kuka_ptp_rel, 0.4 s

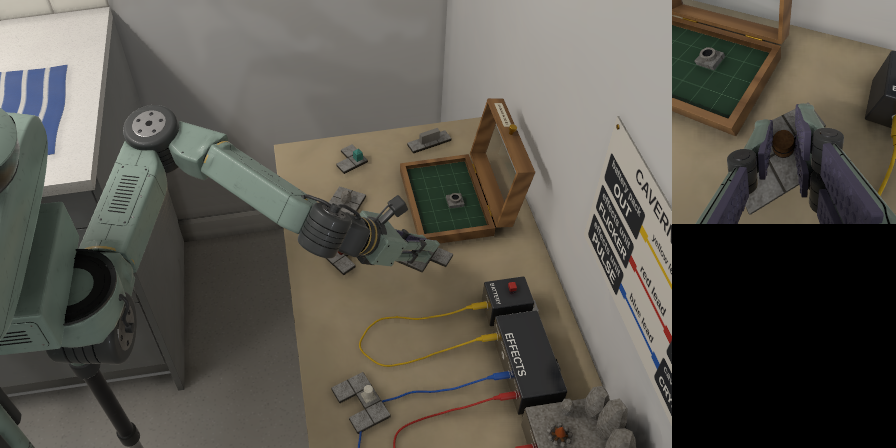R joints -81 99 89 127 131 72 -80, 763 190 892, 70 31 -65, 41 -91 0, 17. Torso joints 600. Camera 590 -692 1976, 2 66 -75, 99 -9 -6

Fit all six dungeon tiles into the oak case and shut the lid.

PTP_REL {A1 -6.03, A2 -0.83, A3 -1.27, A4 -13.23, A5 -17.21, A6 -20.40, A7 33.59}
GRIP(9.7)
